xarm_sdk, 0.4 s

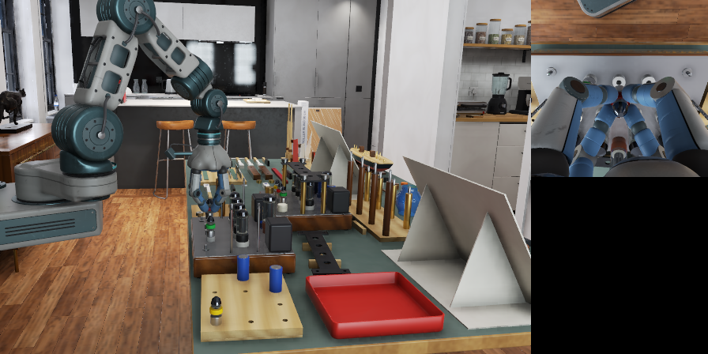R 423 -100 134, 0 -1 -100, 93 38 -1, 16, tips 0 -16 156, 17 0 157, 0 19 157, -17 0 157. Base. Camera -113 -1197 470, 53 82 -21, 84 -54 2
arm.set_servo_cartesian([423.0, -100.2, 134.1, -179.6, 0.3, 112.2])
arm.set_gripper_position(84)
arm.move_thumb(0.0, -16.1, 155.8)
arm.move_index(17.4, 0.0, 157.0)
arm.move_middle(0.0, 18.7, 156.6)
arm.move_ring(-17.3, 0.0, 157.0)
base.move(0.0, 0.0, 0.0)

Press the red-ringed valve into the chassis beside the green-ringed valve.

arm.set_servo_cartesian([423.6, -100.1, 124.6, -180.0, 0.3, 112.2])
arm.set_gripper_position(7)
arm.move_thumb(0.0, 13.0, 135.0)
arm.move_index(-27.7, 0.0, 117.6)
arm.move_middle(0.0, -25.5, 119.2)
arm.move_ring(27.8, 0.0, 117.6)
